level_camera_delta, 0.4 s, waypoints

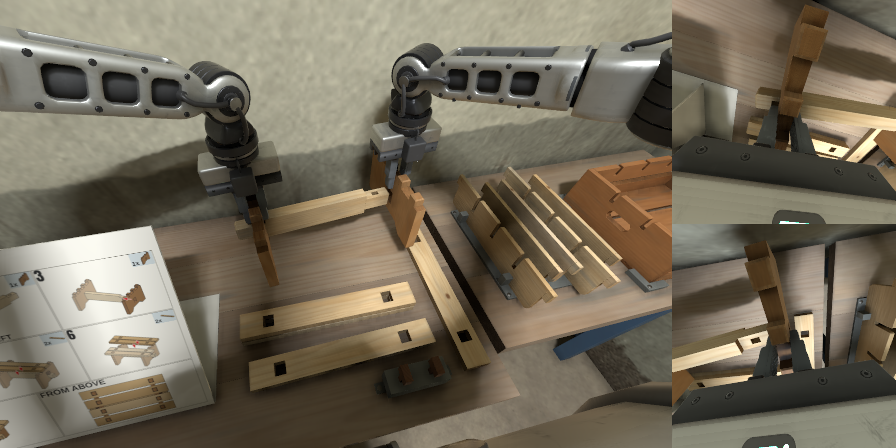R 121 388 441, 0 100 -1, 95 0 30, 18. L -141 376 340, 2 100 -5, 95 0 31, 18. Base. Head -12 50. Camera 534, 0 77 64, 100 0 0

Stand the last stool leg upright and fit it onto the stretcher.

R470499486500500499482 L500505500499500500482 B500500500
